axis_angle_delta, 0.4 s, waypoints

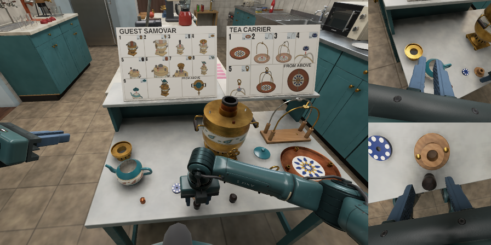R 375 -55 783, 0 0 -100, 5 -100 0, 51. L 422 294 1048, 72 -38 -58, -46 -89 0, 14. Base. Camera 114 -3 1346, 76 -2 -64, -3 -100 0

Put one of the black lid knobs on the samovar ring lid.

right position: 0.0 0.0 -2.4; rotation: 0.24 0.57 0.79 0.6; gripper: 5.1
left position: 0.0 0.0 0.0
base: 0.0 0.0 0.0
